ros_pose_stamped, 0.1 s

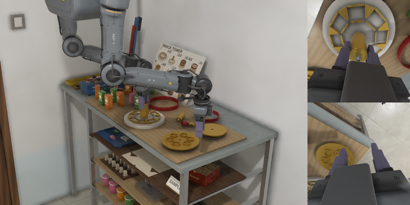R 332 -397 157, 0 0 -100, -74 -67 0, 57. L 368 85 97, 0 0 -100, 87 50 0, 39. Base. Camera -731 -1584 935, 53 76 -38, 82 -57 1
right_pose: {position: {x: 0.3321, y: -0.3975, z: 0.1573}, orientation: {x: -0.915, y: 0.403, z: 0.000, w: 0.000}}
right_gripper: {position: 0.0569}
left_pose: {position: {x: 0.3684, y: 0.0854, z: 0.0971}, orientation: {x: 0.502, y: 0.865, z: -0.001, w: 0.000}}
left_gripper: {position: 0.0392}
base: {forward: 0.0000, left: 0.0000, turn_left: 0.000}

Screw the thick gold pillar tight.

right_pose: {position: {x: 0.3321, y: -0.3980, z: 0.1576}, orientation: {x: -0.915, y: 0.403, z: 0.000, w: 0.000}}
left_pose: {position: {x: 0.3678, y: 0.0846, z: 0.0971}, orientation: {x: 0.700, y: 0.715, z: -0.001, w: 0.000}}
left_gripper: {position: 0.0334}
